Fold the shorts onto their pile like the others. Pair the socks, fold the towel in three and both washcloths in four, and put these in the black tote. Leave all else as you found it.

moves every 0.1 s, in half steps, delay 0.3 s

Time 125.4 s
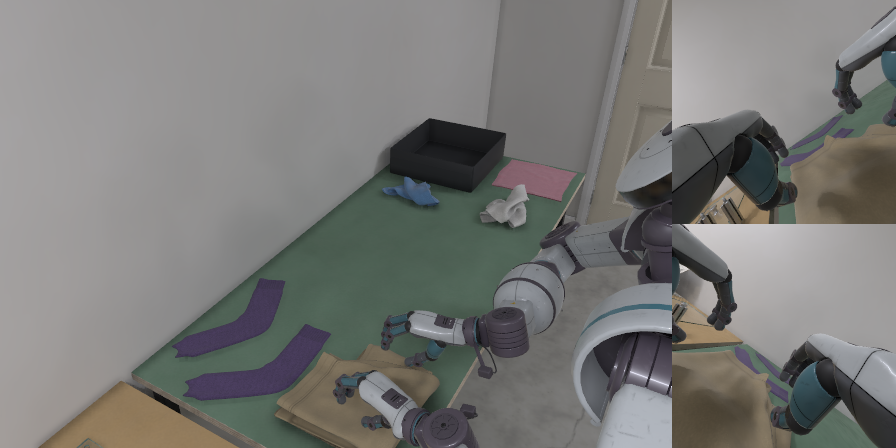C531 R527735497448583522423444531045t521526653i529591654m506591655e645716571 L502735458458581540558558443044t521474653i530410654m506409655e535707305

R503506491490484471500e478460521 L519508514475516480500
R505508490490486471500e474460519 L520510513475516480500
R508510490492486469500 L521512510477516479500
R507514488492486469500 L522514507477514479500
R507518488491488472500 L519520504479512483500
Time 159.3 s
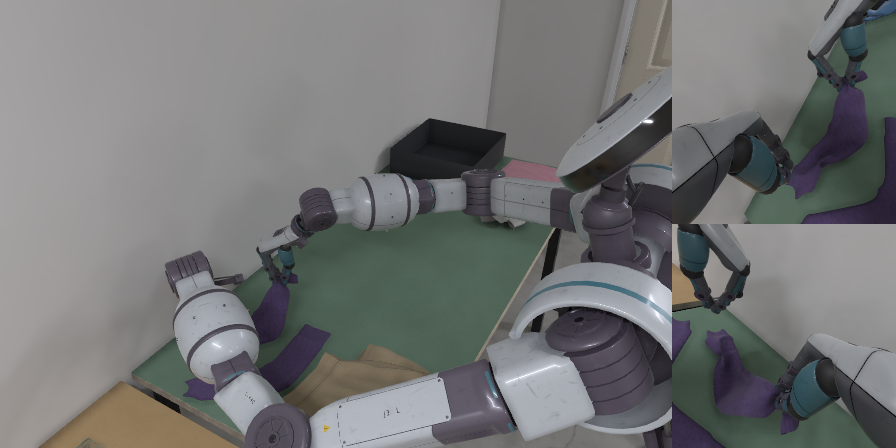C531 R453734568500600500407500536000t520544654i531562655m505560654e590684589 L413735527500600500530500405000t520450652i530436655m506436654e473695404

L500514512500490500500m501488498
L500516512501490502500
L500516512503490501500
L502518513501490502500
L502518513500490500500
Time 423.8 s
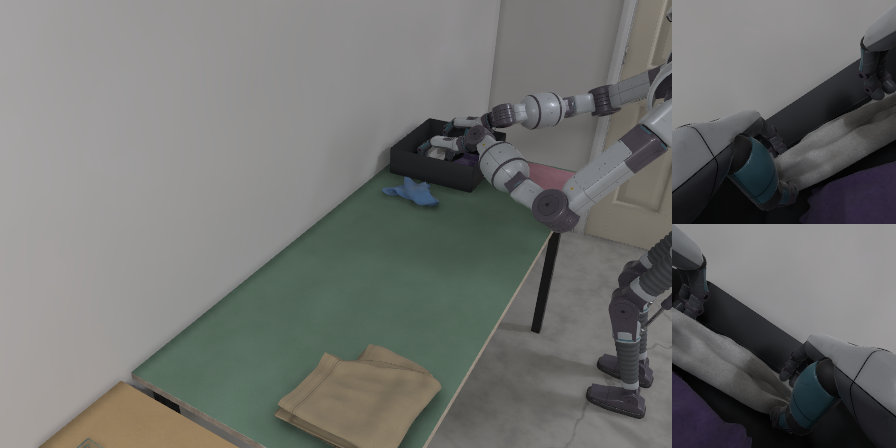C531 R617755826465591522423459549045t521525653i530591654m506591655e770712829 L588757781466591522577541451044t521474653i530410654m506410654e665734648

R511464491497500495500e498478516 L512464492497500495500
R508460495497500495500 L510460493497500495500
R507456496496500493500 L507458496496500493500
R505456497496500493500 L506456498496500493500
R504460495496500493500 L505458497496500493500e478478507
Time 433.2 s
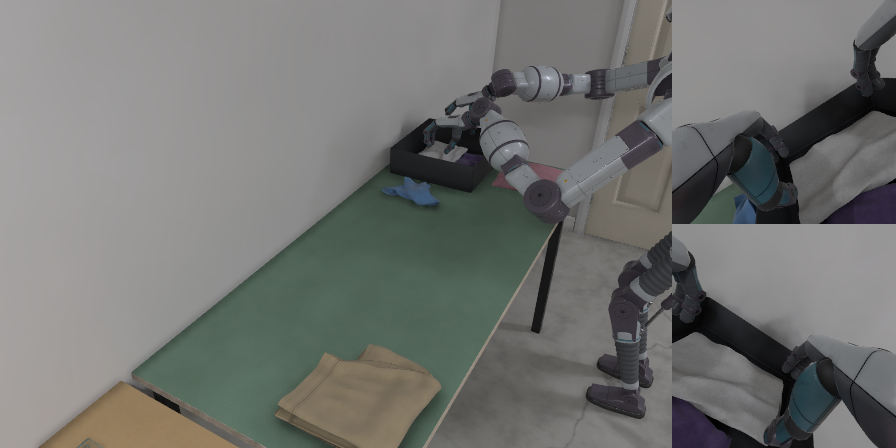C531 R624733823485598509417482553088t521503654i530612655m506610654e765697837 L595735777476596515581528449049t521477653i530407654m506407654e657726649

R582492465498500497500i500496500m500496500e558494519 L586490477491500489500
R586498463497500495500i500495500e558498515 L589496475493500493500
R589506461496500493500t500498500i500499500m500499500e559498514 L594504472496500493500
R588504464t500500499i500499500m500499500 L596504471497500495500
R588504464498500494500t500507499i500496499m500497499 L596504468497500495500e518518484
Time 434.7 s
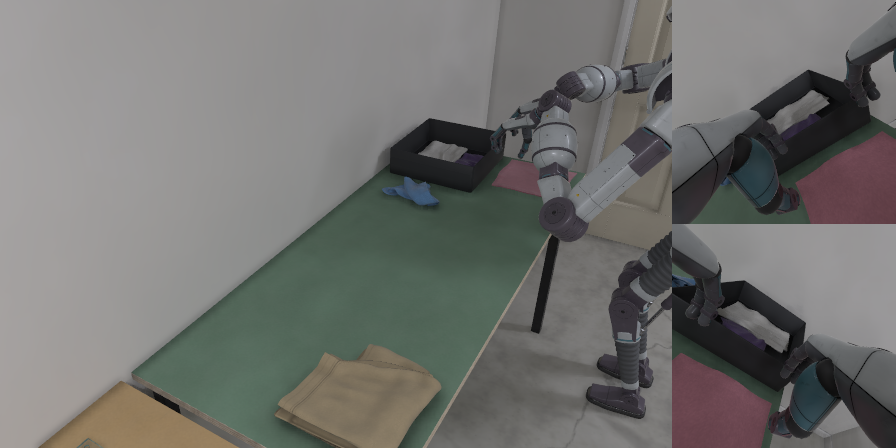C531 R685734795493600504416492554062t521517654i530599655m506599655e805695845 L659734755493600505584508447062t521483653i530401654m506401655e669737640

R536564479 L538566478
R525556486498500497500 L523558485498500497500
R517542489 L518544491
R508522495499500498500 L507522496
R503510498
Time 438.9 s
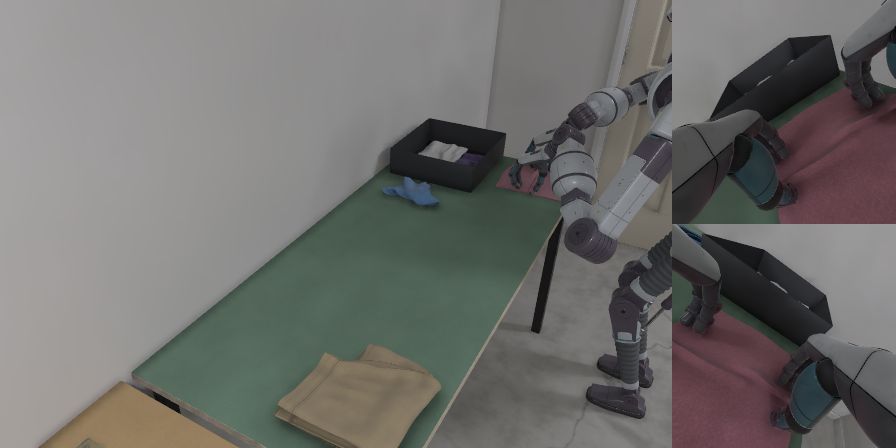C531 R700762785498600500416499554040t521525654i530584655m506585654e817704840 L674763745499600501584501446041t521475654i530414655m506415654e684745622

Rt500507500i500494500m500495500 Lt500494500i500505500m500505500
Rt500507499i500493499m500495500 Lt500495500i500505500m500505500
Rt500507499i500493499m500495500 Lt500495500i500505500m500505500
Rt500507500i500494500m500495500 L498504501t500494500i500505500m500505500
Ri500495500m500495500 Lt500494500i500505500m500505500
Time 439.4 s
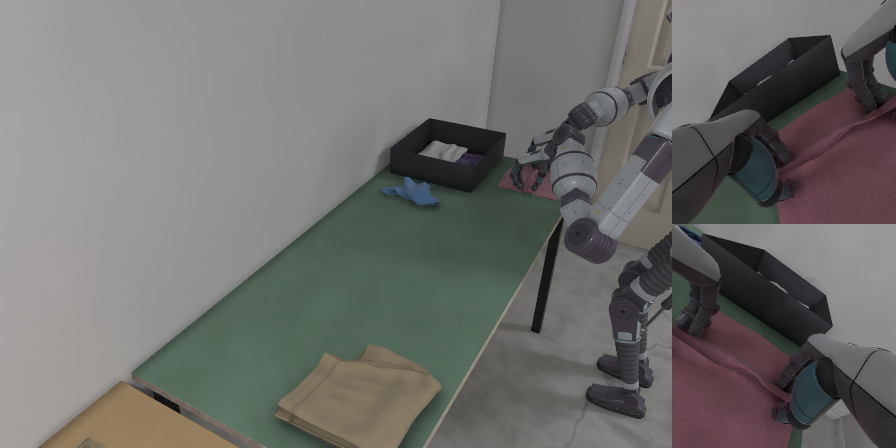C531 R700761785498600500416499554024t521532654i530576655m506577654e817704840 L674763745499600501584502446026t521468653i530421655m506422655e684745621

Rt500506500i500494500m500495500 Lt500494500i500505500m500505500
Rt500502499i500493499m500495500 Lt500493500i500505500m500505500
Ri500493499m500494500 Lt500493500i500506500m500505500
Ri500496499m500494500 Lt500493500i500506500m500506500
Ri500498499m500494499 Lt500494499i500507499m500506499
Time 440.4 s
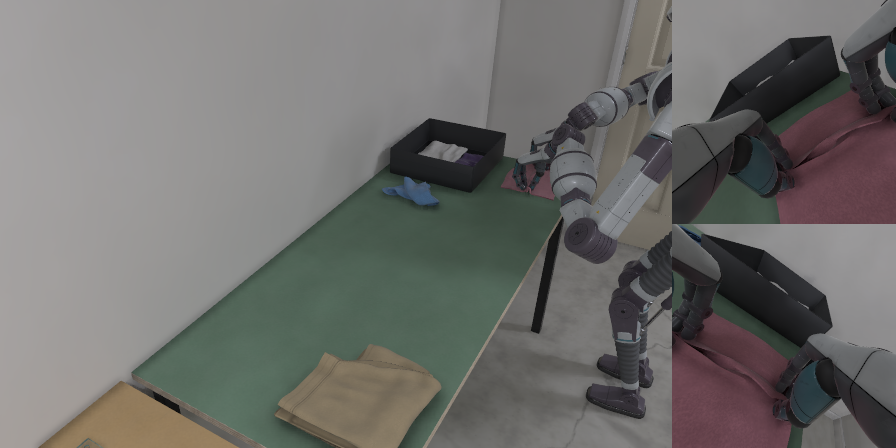C531 R699761785498600500416498554011t521535654i530568655m506564655e817704840 L674763745499600501584502446005t522460654i530434656m506435655e684745622

Rm501491495
Ri497479490 Lm501511495
Rt503535485m501491496
Ri497477489
Rt503536485i498477489m501491496
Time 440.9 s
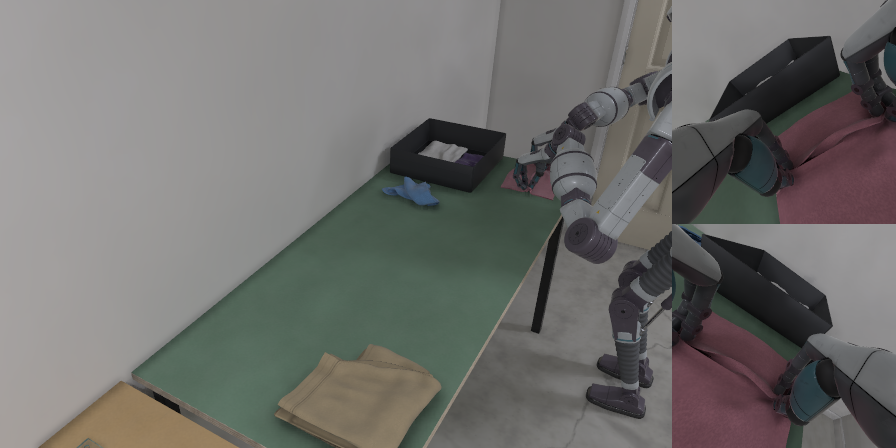C531 R700761785498600500416498554000t523541653i531561654m506560652e817704840 L674763745499600501584502446000t522456654i529435655m505437654e684745622

Rt503537485i498477489m501491496
Rm501491496
Rt503538485i498476489m501491496
R502506503502500499500t503539484m501490495
R501502504 L497500499
R501494504t503541483 L497492499
R501482504 L497482499
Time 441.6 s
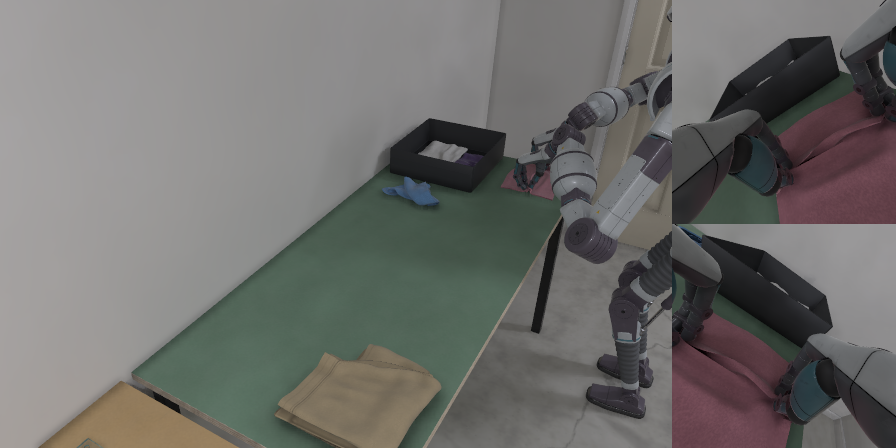C531 R699761785498600500416498554000t523541653i530560654m506558653e817704840 L674763745498600501584502446000t522455654i529435655m506437654e684745622

R499470503 L497468499
R497460502501500502500 L497460499501500502500i499526488
R495454503502500503500 L494454502502500503500
R491450504503500505500e489484509 L488452500503500505500e478490514
R483450504504500507500e485486510 L482450502504500507500e474486512
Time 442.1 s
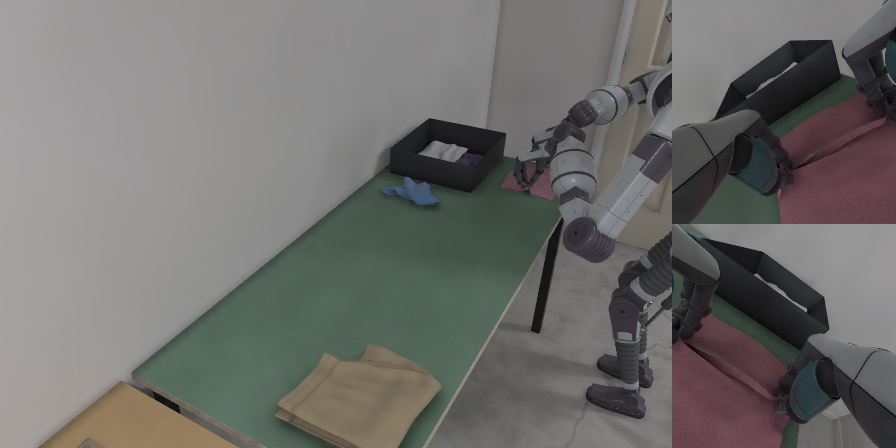C531 R699758786498600501416498554000t523540654i530559654m505556652e817703840 L674759745498600501584502446000t522455654i529435655m506437654e683745623

R476454504505500508500e480492506 L476454504504500509500e475486509
R471456507505500508500 L473456506505500508500t504461482e478486510
R470460505505500508500 L470460505505500508500
R470464505507500510500 L470464505507500510500
R470468505508500512500 L467468505506500513500
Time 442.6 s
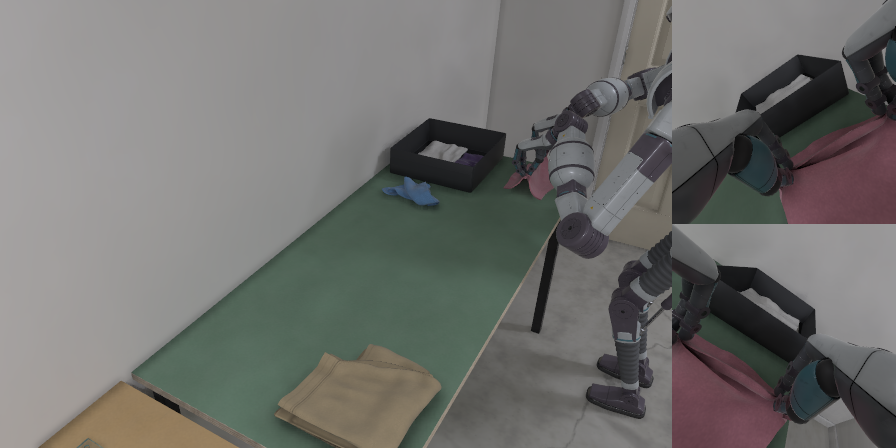C531 R696746787493600504416492554000t523541654i530559654m505556652e814700842 L670747746493600504584508446000t522455654i530435655m506437654e678742626

R470472505510500512500 L469472504509500513500
R467476505512500514500 L467474505509500513500
R464478504510500515500 L466478503510500515500
R463480505510500515500 L463478505510500515500
R461480506510500515500e482504498 L462482504510500515500e490486478
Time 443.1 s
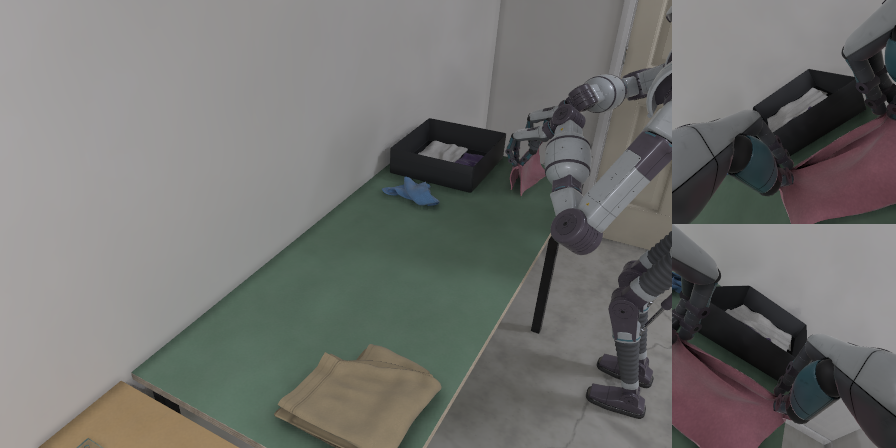C531 R688737788484598510417482553000t523541654i530560654m504556652e808701842 L662738748484598510583519447000t522455654i530435655m506437655e674739626

R463484505510500515500 L460484505510498515500e490484478
R463486505510500515500 L462488504510500515500e493486478
R469494504508498512500 L469492504508500512500e497492481
R476498504505498508500 L475496502505500508500
R485496503504500507500 L485496503504500507500
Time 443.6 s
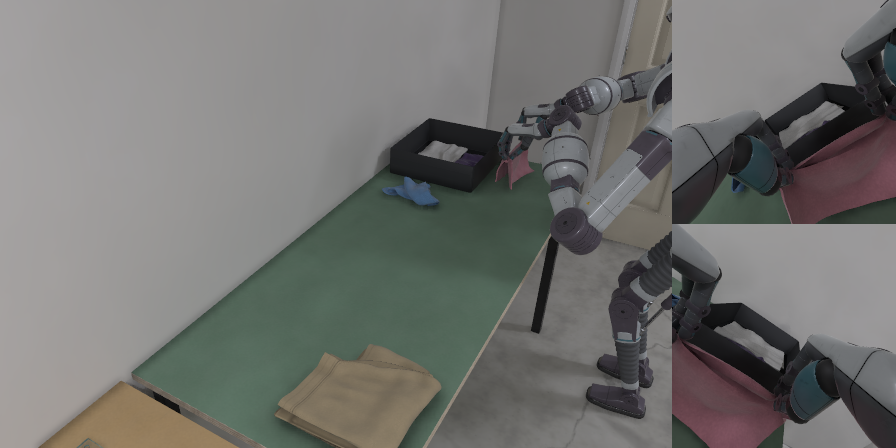C531 R678731790472594518421467551000t522541654i530560654m504556652e803703841 L652733749472594517580533450000t523455654i530435656m506437655e671736622

L493500500
hold
R501500502
hold
hold
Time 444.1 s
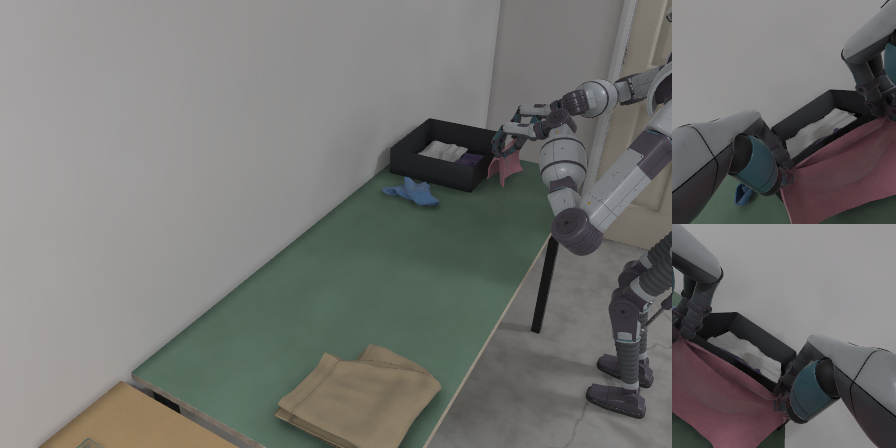C531 R672730791466591522423459549000t522541654i530560654m504556652e800705840 L647731750466591521577540451000t523454654i530435656m506437655e671735619

hold
hold
L500500500
hold
hold
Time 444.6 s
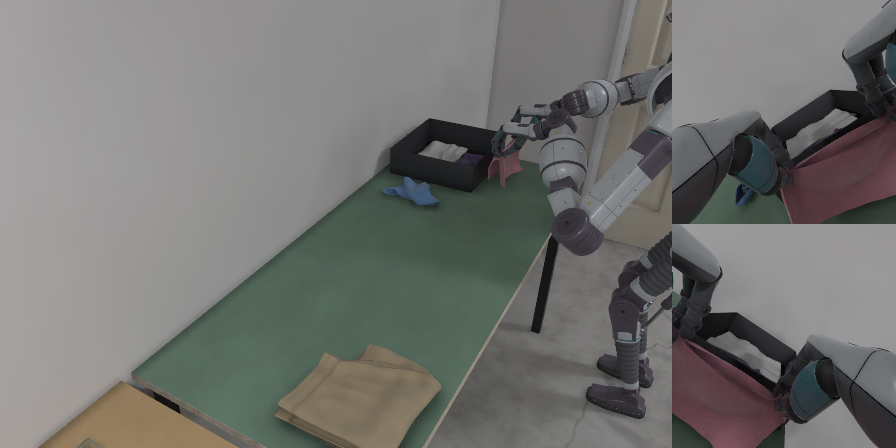C531 R672730791465591522423459549000t522541654i530560654m504556652e801705840 L647731750466591522577541451000t523454654i530435656m506437655e671735618

hold
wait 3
L500500500501500502500
R498500501501500502500 L498500501502500503500
R498502501503500505500 L498502501503500505500
R498502501504500507500 L497502499503500505500
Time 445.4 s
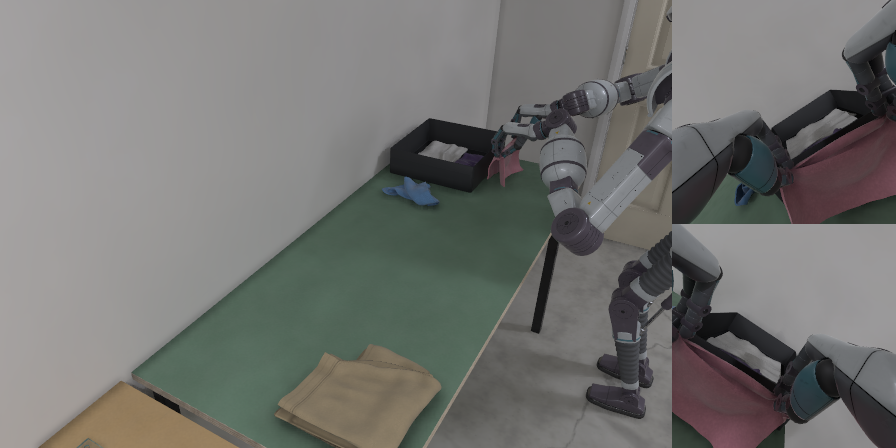C531 R672730791465591522423459549000t522541654i530560654m504556652e801705840 L647731750465591522577541451000t523454654i530435656m506437655e671735619

R499504503505500508500 L497504499504500507500
R499502503505500508500 L497502499505500508500
R499506503505500508500 L498506501505500508500
R498504501505500508500 L498504501505500508500
R498506501505500508500 L497506499505500508500
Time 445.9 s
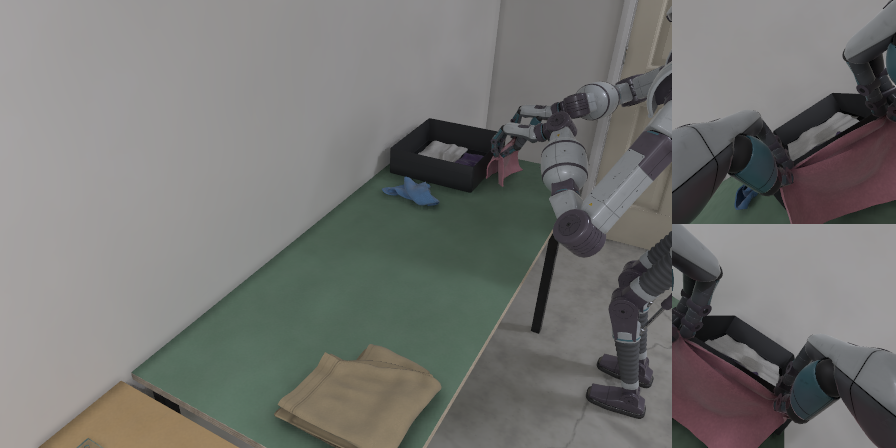C531 R672730791461589524425454548000t522541654i530560654m504556652e802706839 L646731751461589525575546452000t523454654i530434656m506437655e672735617

R501506502505500508500 L499506498507500510500
R501508502505500508500 L499508498507500510500
R503508501505500508500 L500508500505500508500
R500508500507500510500 L499508498505498508500
R501510502507500510500 L499508498505500508500e508502487
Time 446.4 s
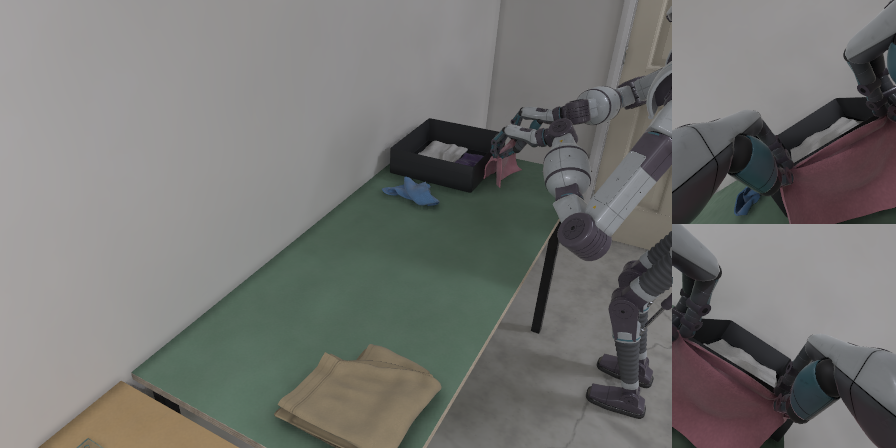C531 R671731792455585528429447546000t522541654i530560654m504556652e804708838 L645732751455584529571553455000t523454653i530434656m506437655e675736614

R500510500507500507500 L502510499505500508500e507500486
R502510499507500507500 L500508500505500508500
R502508499505500508500 L502510499505500508500
R503514501505500508500 L501514497505500508500
R503520501504500507500 L501520497504500507500
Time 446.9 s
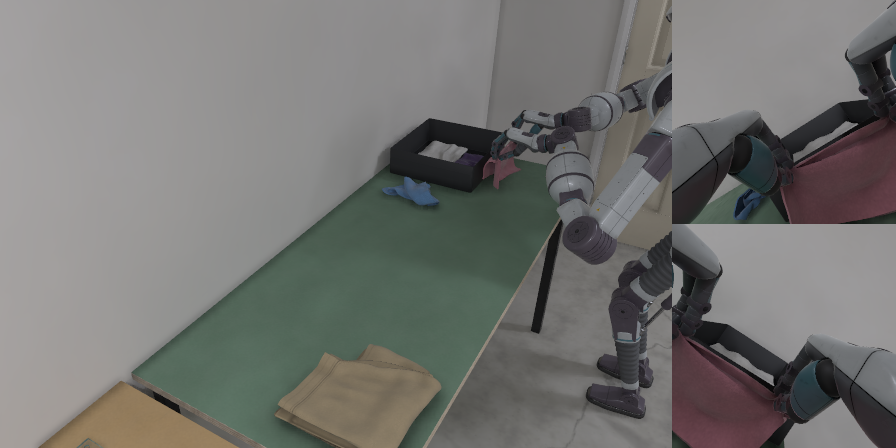C531 R671733792449580533433440543000t522541654i530560654m504556652e807710837 L645734751449580533567560457000t523454653i530434656m506437655e677737611

R502528499503500505500e508508495 L499526498503498505500
R502532499502500503500e507506496 L502532499503500505500
R504532499502500503500 L505532497
R509526496 L507524493
R513516491 L512514490501498502500
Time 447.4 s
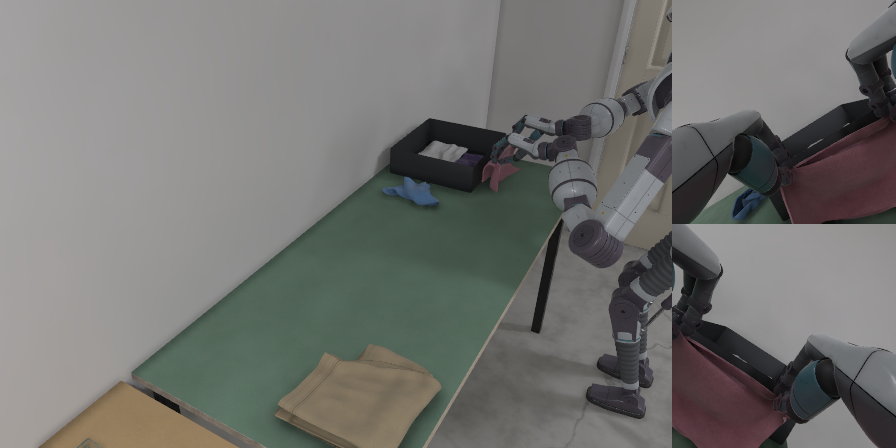C531 R671738791445575535436434541000t522541654i530560654m504556652e809713835 L645739751445576535564565460000t523454653i531434656m506437655e681739608

R520508487 L518508488
R526508485 L523508485e509502485
R528506484 L526508481
R525506484 L526508481
R523506485 L522506483
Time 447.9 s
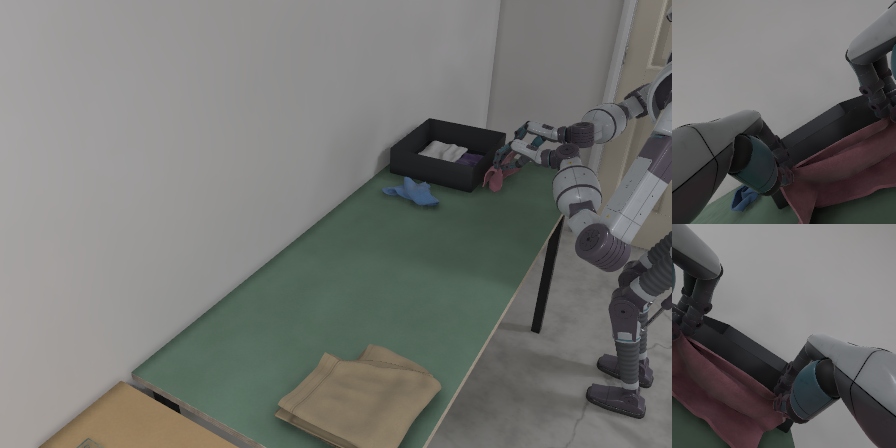C531 R675743789444575535437433540000t522541654i530560654m504556652e812715833 L649744749444574536563567461000t523454653i531434656m506437655e685740605

R523510485e513500498 L521506484
R522508486e512498500 L522508486
R518506488e509500499 L520508487
R515506490 L515506490
R512504492 L509504492
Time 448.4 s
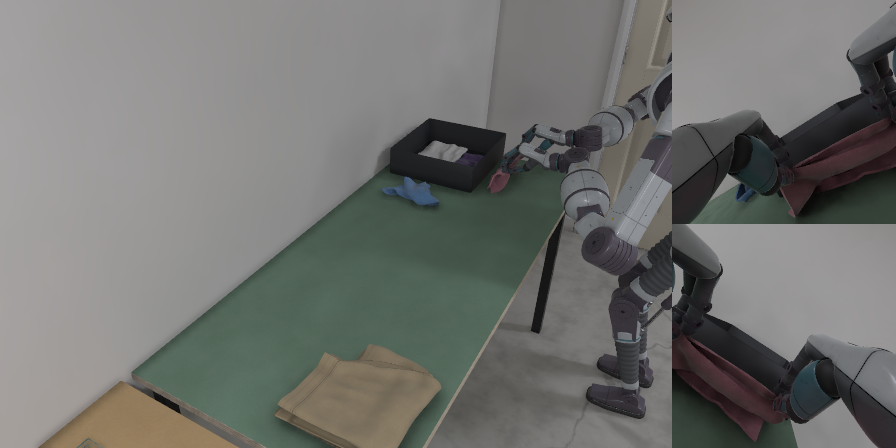C531 R681744785444575535437433540000t522541654i530560654m504556652e816716832 L655745745444574536563567461000t523454653i531434656m506437655e689740600

L505500497
hold
hold
hold
R509496496 L507498493
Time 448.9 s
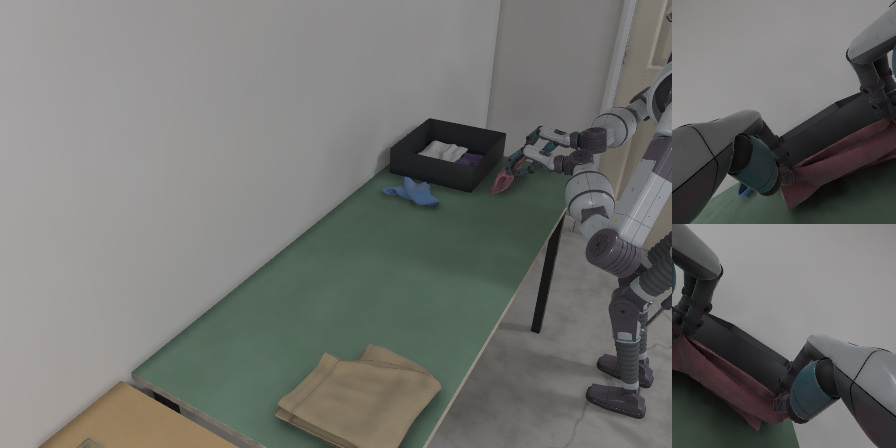C531 R684745783444575535437433540000t522541654i530560654m504556652e817717831 L658746743443574536563567461000t523454653i531434656m506437655e691740598

R518492491 L516494487
R523492485 L522494483
R523494485 L523496485e504496488
R523498485 L523500485e506496487
R522500486 L521500484e507498486
R522504486 L521504484
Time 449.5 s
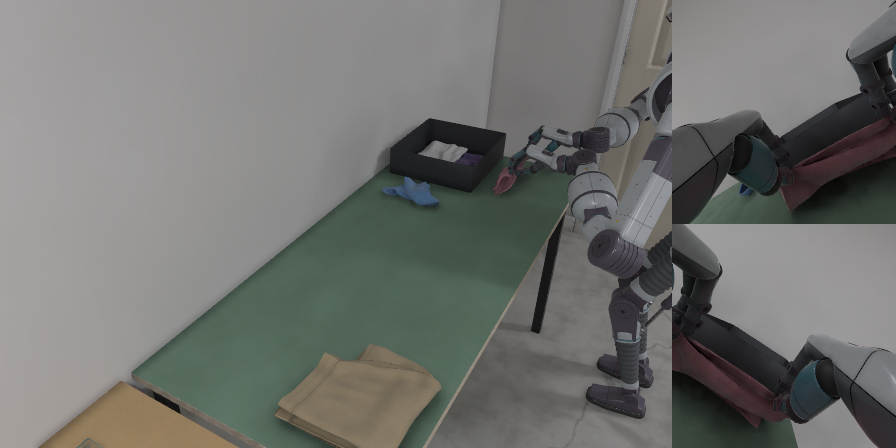C531 R686744782444575535437433540000t522541654i530560654m504556652e819717831 L660745741444574536563567461000t523454653i531434656m506437655e692740597

R522504486 L519504485
R513502491 L513502491
hold
R500500500
hold
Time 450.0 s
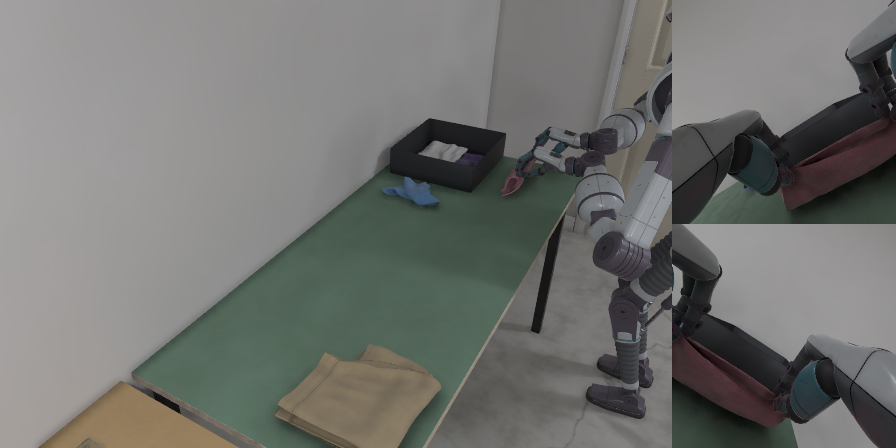C531 R692744778444575535437433540000t522541654i530560654m504556652e822718830 L666746737443574536563567461000t523454653i531434656m506437655e694740593

hold
R504504499 L505504497
R507508496 L508508495
R512514492e506498501 L511512491499500498500
R515514490 L512514490
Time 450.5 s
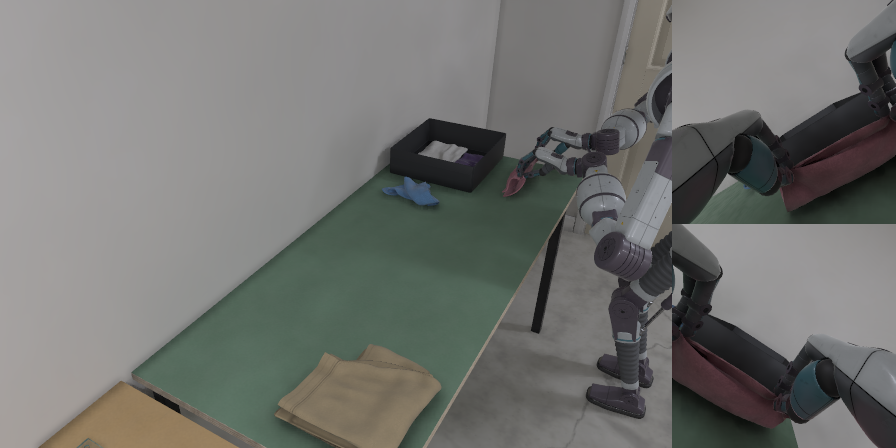C531 R693744778444575536437433541000t522541654i530560654m504556652e823718830 L667746737443574536563567461000t523454653i531434656m506437655e695740593

R518518491 L516518487
R518524488499500498500 L518524488497500499500
R518524488 L518522488
R518524488499500496500 L517524489499500498500
R518526491 L517524489
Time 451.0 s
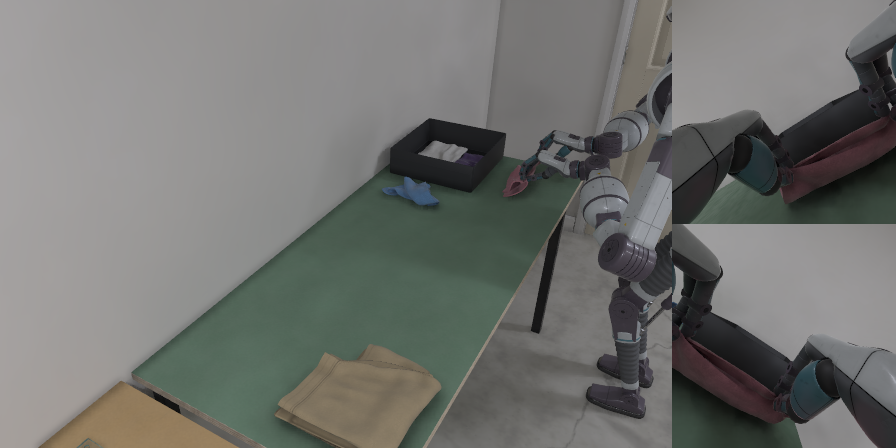C531 R696747776444575535437434541000t522541654i530560654m504556652e824718829 L670749735444575536564566460000t523454653i531434656m506437655e697740591

R518524491 L517524489499500498500e507496488
R518524491 L516524487e505496490
R513522491499500498500 L512522490499500498500
R510518493 L509518492
R507512496 L506512494
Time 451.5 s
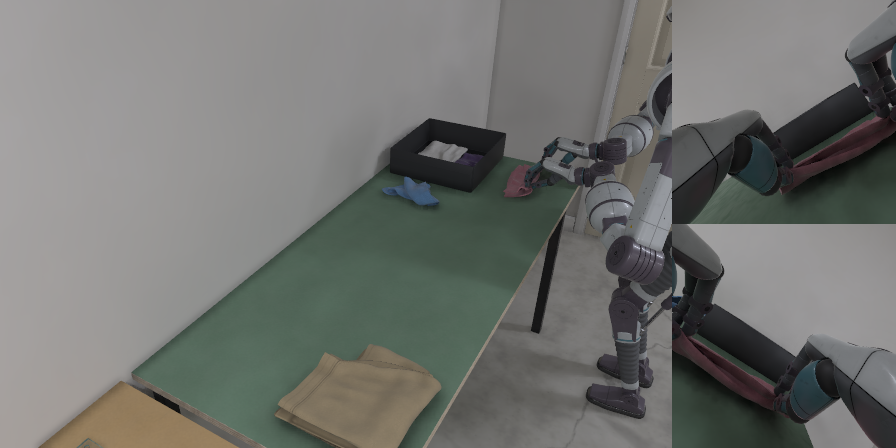C531 R700754773445576535436435541000t522541654i530560654m504556652e827720827 L674755732445576535564565459000t523454653i531434656m506437655e701740588

hold
hold
hold
Rt504538484i498477489m502493496 Lt503463483
R501496502t502528490i499489495m502500499 L500496500t502474489i498516492m500504496
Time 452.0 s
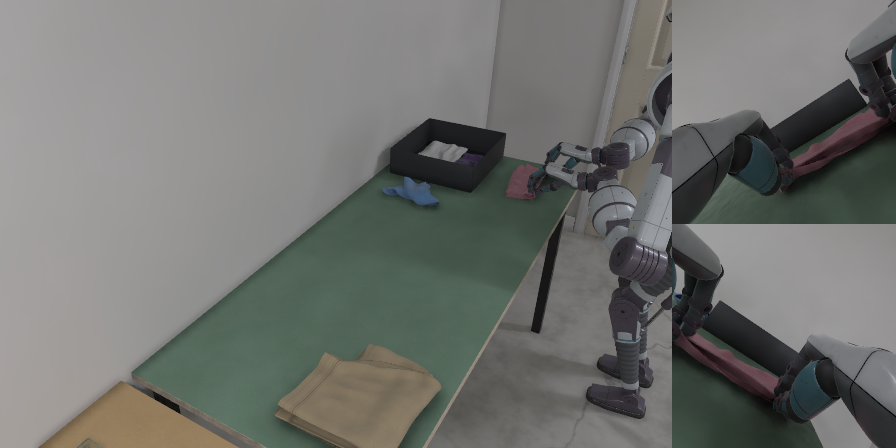C531 R703757771446576535436436541000t522541654i530560654m504556652e829721825 L677759730446576535565564459000t523454653i531434656m506437655e702739586

Rt500507497i500508500m501516502 Lt500497497i499497498m499489499
Rt499492499i500521501m501524502 Lt499513500i500485500m499479501
Rt499488500i499522501m501523502 Lt499517500i501480500m500480500
Rt499485501i499521499m501516501 Lt499518501i501483499m500486500
Rt500493501i500508499m500507500 Lt500508501i500493499m500496500
Rt500499500i500501499 Lt500501500i500501499
hold
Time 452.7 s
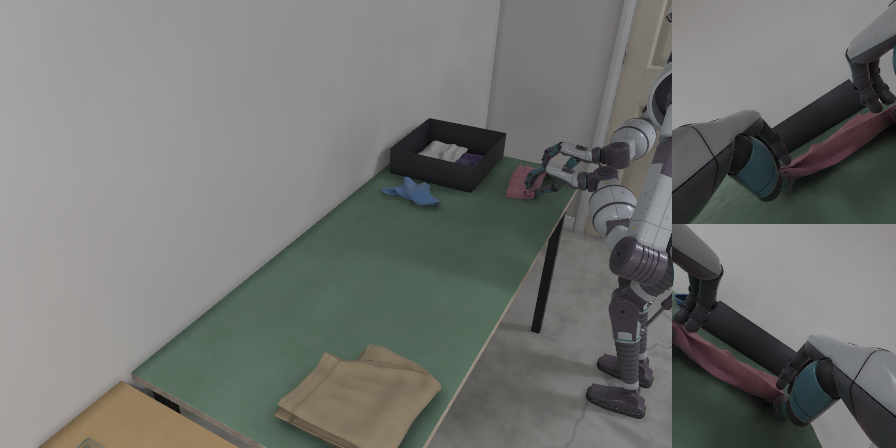C531 R703757771446577535435436541020t522538653i530577655m506578654e829721826 L677758730446576535565564459021t522462653i530421655m505419655e702739586

Rm500499500 Lt500498500
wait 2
R507500493499500498500e498496504 L507500496499500498500
R514498488e502496503 L515498490
R520498487498500497500 L522498486498500497500
R522500486 L522498486498500497500
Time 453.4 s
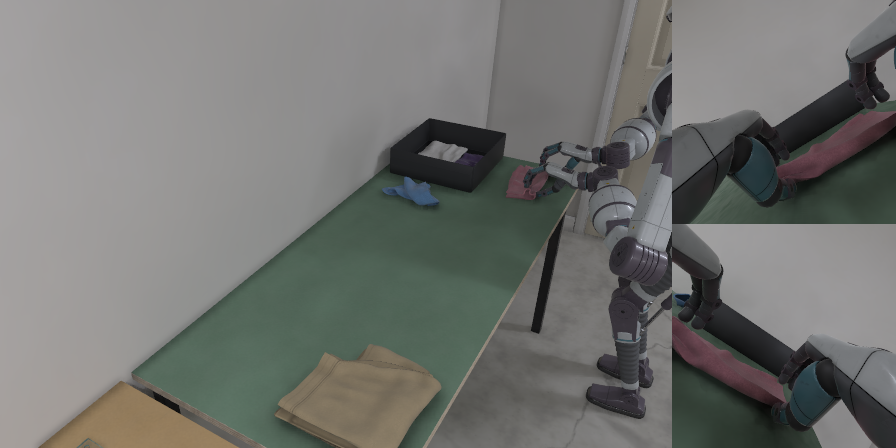C531 R703757771446577535435436541033t521532653i530584654m506584654e829721826 L677758730446576535565564459032t521468653i530416654m505415655e702739586

R522498486498500497500 L520498487498500497500
R520498487 L518498488
R512498492499500498500 L512500492499500498500
L505500497
hold
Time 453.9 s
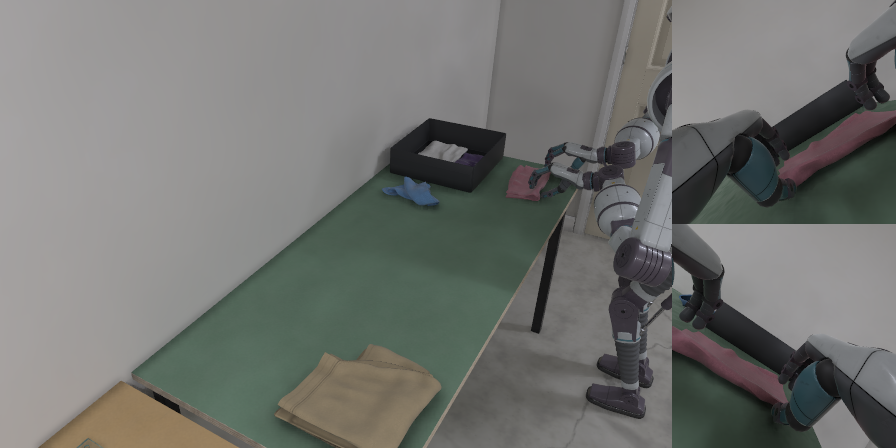C531 R707757768447578533434438542032t521532653i530584654m506584654e831720825 L681758727448578534566562458032t521468653i530416654m505415655e704739584

hold
R490478507500496500500 L487478506e485500510
R480458513500492500500 L478458510e475500516
R483462514 L479462509
R492484505 L491486504
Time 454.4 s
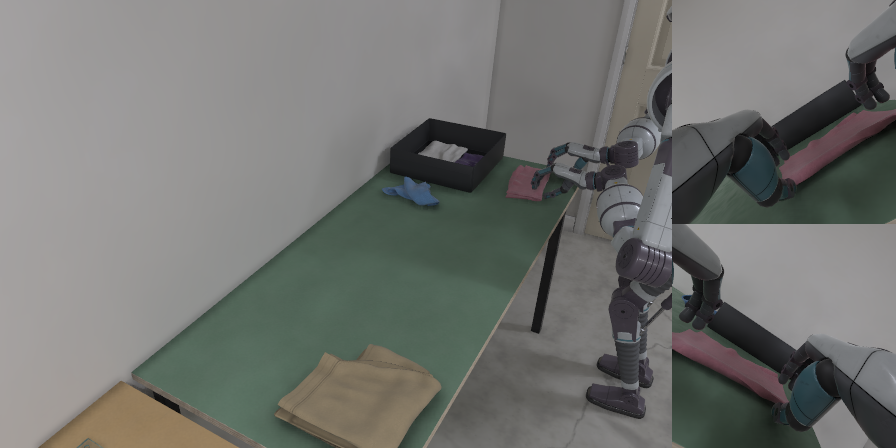C531 R709756767448579533434438542032t521532653i530584654m506584654e831720825 L683758726448579533567562458032t521468653i530416654m505415655e705738583

R500498500
hold
hold
R496498505499494498500t500496500i500504500m500505500 L492496503499500498500t500504500i500496501m500496500
R490496511497488495500t500492500i500508500m500508500 L482492505498500497500t500508500i500493501m500493500
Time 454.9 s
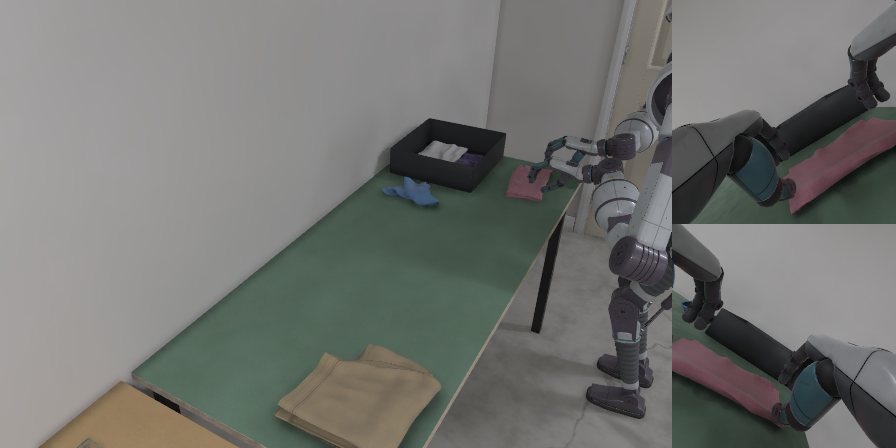C531 R706750769447579531432439540032t521532653i530584654m506584654e830717828 L679752728448579533567561458032t521468653i530416654m505415655e702738585

R485492517496482491500t500489500i500511500m500511500 L468486506497502495500t500511500i500490500m500490500
R482490519495476489500t500489500i500511500m500510500 L461484506496502493500t500511500i500489500m500490500
R478488521494470487500m500507500e510418548 L454480504495504492500
R477488523493466486500e510412548 L451476501493504490500
R477488523494466487500e510414541 L447474496492504491500
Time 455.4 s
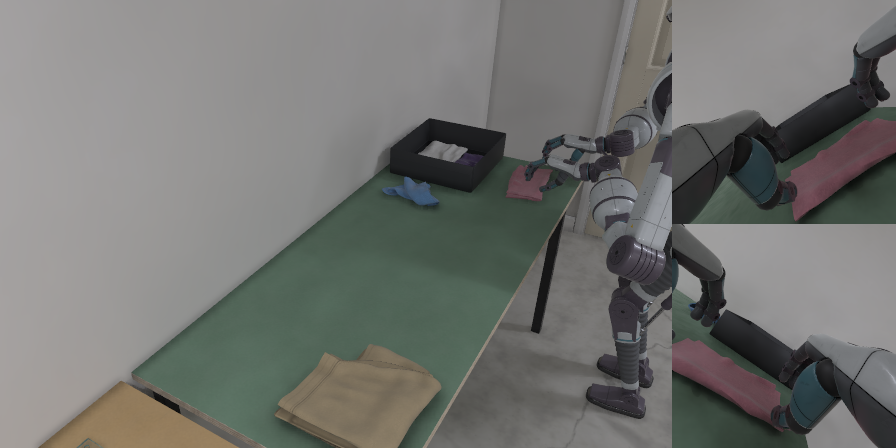C531 R705750770448581527427441536046t521525653i530591654m506591654e831712832 L676750728450580532568560457045t521475653i530410655m505409655e699738586

R477490520495464489500 L449474495493504490500
R477490515498464489500 L448472491493504490500
R477492513498462489500 L450474490493506490500e445452488
R476490511498462489500 L448472486492506491500e444446484
R474490512498462489500 L447472485493506490500e450444482
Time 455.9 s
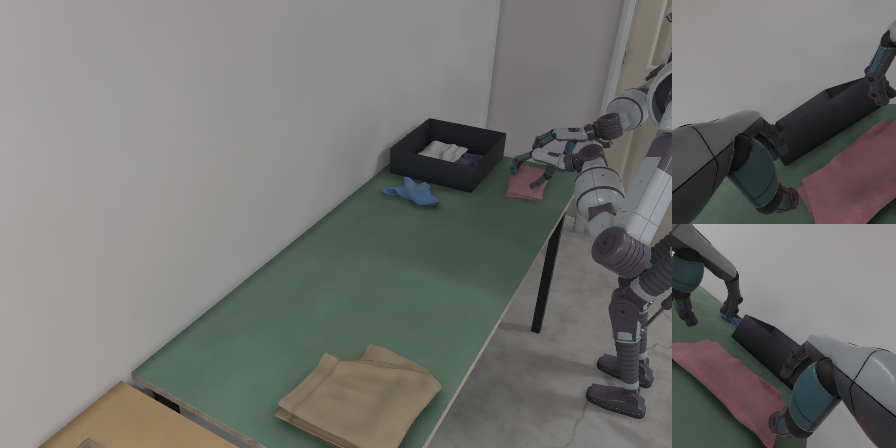C531 R699748774452587510414451515061t521518653i530598654m506598654e833693842 L664745728457585529570552452060t521482653i530402655m505402655e688730586

R473490510499464491500 L449472484493504490500e458442480
R474494508499464491500 L450476482493504490500e461440477
R474494508499462491500 L451476480495504492500e466438477
R474494508498462489500e453446523 L452480479495506492500
R477494508499466491500e451448520 L456480481496504493500
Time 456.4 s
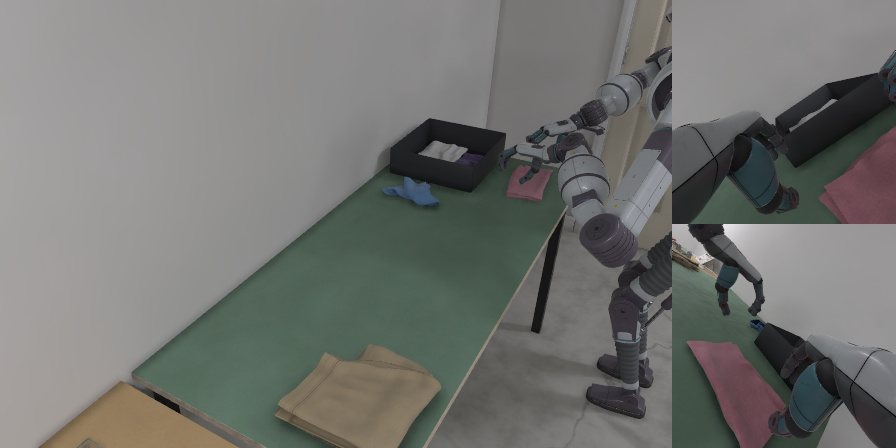C531 R693746776459591496410459487061t521518653i530598654m506598654e831680847 L652739725466591525572542445060t521482653i530402655m505402655e675718582

R481496503500472493500e448444520 L463482484497504495500
R483498504500476493500e443438518 L470486484497504495500
R488500503501478494500e445438515 L473488484
R488502503499480496500e448440512 L477490486498502497500
R492506498499482496500e440434511 L478492488498502497500
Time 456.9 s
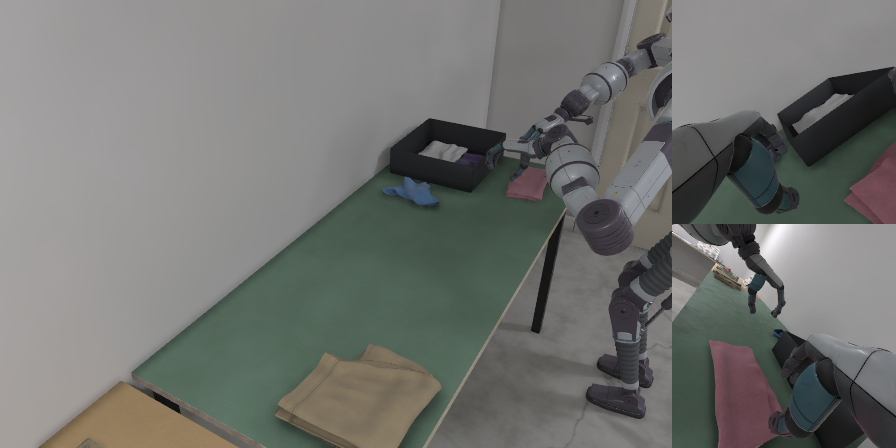C531 R688745777468594486415465461061t521518653i530598654m506598654e820667852 L641734720473594522573535441060t521482653i530402655m505402655e668704577

R488506500502484496500 L481494489498504497500
R488506508505486497500e438434504 L480494487
R489510512505488497500e467478500 L480492487499502498500
R493512504502486496500e490516499 L482494488498502497500
R496510501499484496500e499536498 L483492489
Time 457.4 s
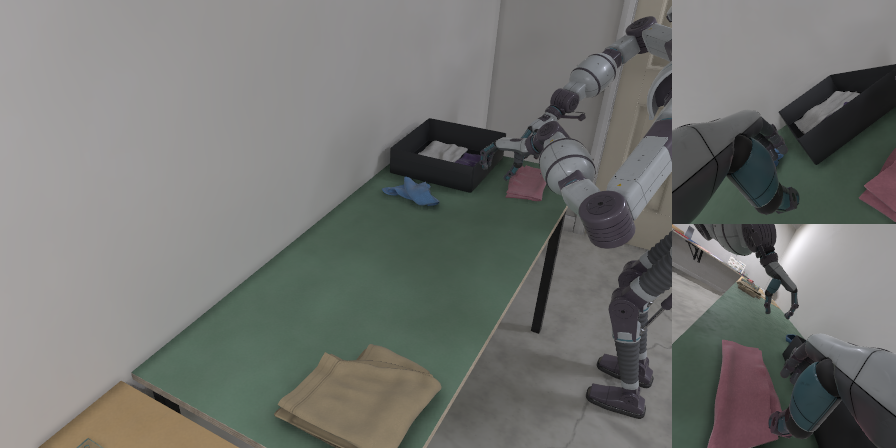C531 R686746778473595482422468447061t521518653i530598654m506598654e806652855 L635732716476595521572532438060t521482653i530402655m505402655e666696573

R494506502501484497500e501538497 L483492489499502498500
R492512503501482497500 L478494485498502497500
R488518503502478496500 L470490479498504497500
R488524503502476496500 L469490478497504495500
R488520503502480496500 L472490480
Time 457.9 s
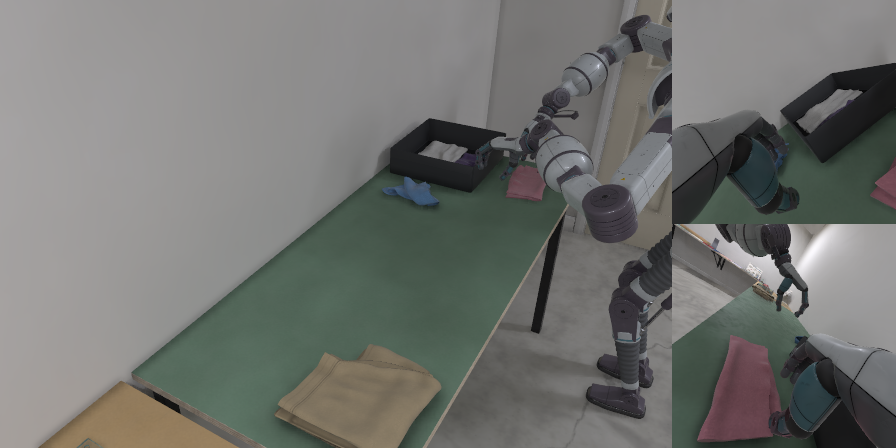C531 R684749780478596481428471437061t521518653i530598654m506598654e802653855 L630730713478596520571530437060t521482653i530402655m505402655e666690570

R492514503501486497500 L482494488499502498500
hold
R500500500500498500500 L499500498
hold
hold
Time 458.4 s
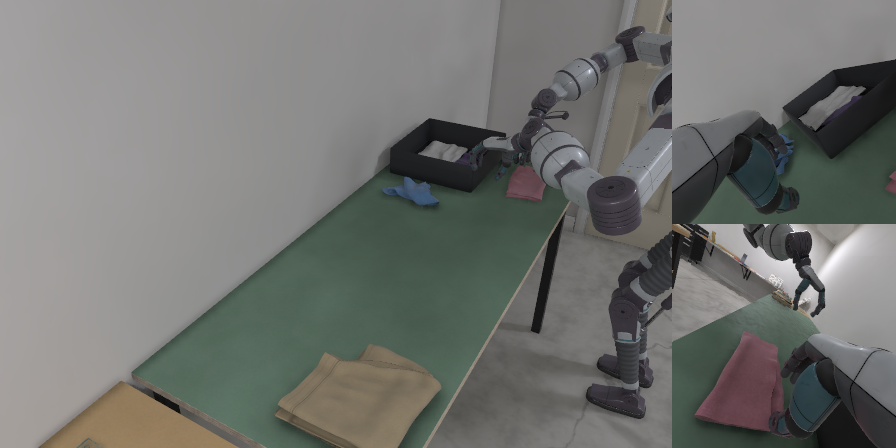C531 R681753780484597480439474425061t521518653i530598654m506598654e798663854 L624728709481596518571526434060t521482653i530402655m505402655e665682566

R501508497 L500500500
R504516495
R506522494e496504501
R507520496
R503512498
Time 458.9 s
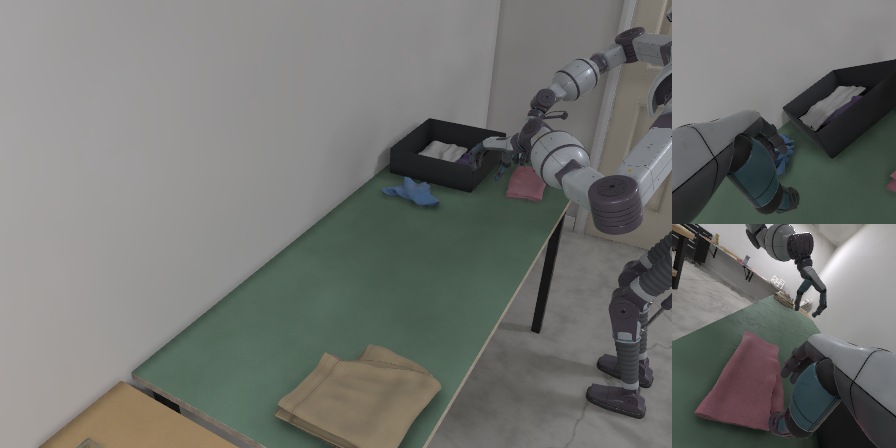C531 R681754780484597480440474424061t521518653i530598654m506598654e798663854 L624728708481596518570526434060t521482653i530402655m505402655e665682566

hold
hold
hold
R500506500
R500512500
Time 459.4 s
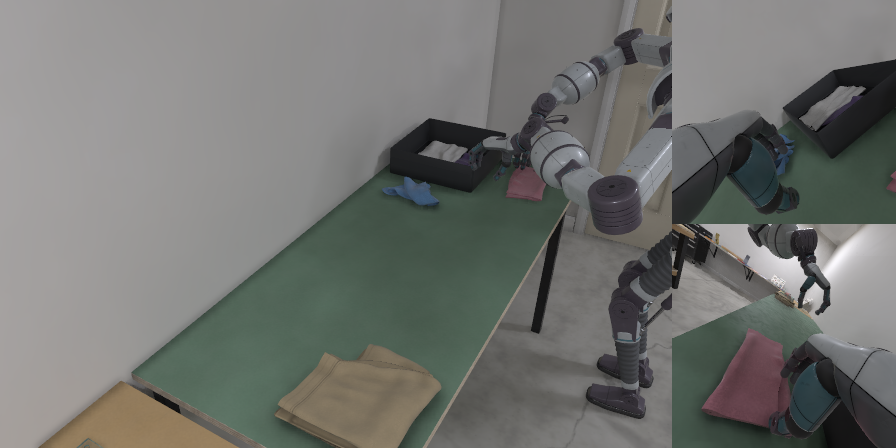C531 R682757779484597479440474424061t521518653i530598654m506598654e797665854 L624728708481596518570526434060t521482653i530402655m505402655e665682566

hold
hold
hold
R500500500
hold
R500502500
